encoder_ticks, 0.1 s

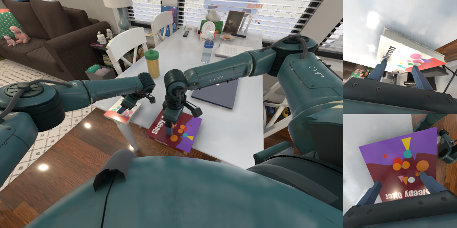R joints 89 42 -103 120 -100 81 -146, 377 -144 50, 5 -4 -100, -72 69 -6, 103. L joints 84 -5 -110 59 -118 96 -51, 565 58 35, 33 59 -74, -87 49 0, 67. Torso joints 290. Camera 100 -26 473, 59 -21 -78, -34 -94 0
3065,2522,878,3419,907,2967,384,103,3007,1988,794,2716,701,3145,1467,67,290

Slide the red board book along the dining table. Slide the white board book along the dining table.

3092,2451,861,3472,848,3037,515,105,3015,2002,804,2739,717,3164,1484,68,291
